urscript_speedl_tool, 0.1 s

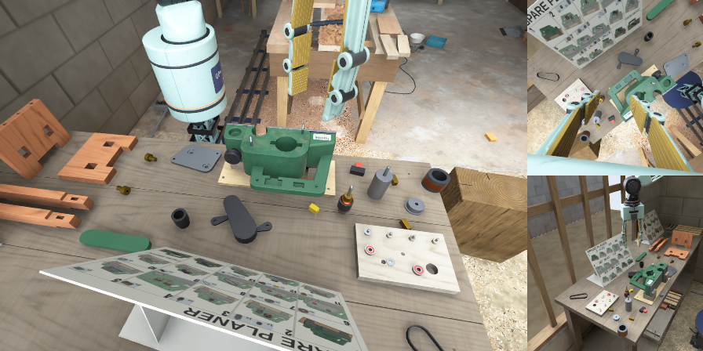R 72 219 349, -1 100 0, -54 -1 84, 73. Camera 582, -3 77 64, 100 4 0

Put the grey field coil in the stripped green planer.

speedl(in_tool([-0.204, -0.105, 0.068, 0.01, -0.08, -0.87]), a=5)
rq_move(150)
